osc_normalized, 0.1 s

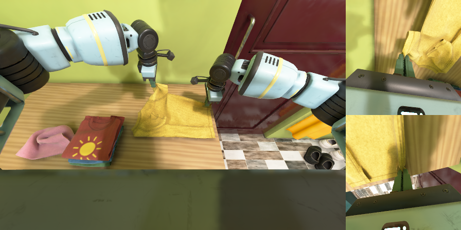R 547 -170 45, 10 -1 -100, 100 -1 10, 2. L 604 92 118, 10 1 -99, -99 2 -10, 3. Base. Head 0 56. Camera 178 0 486, 56 0 -83, 0 -100 0

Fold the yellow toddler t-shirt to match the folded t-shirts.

[-0.007, 0.000, 0.007, 0.000, -0.027, -0.001, 1.00, -0.032, 0.006, 0.020, 0.000, -0.012, 0.001, 1.00, 0.000, 0.000, 0.000, 0.000, 0.000]
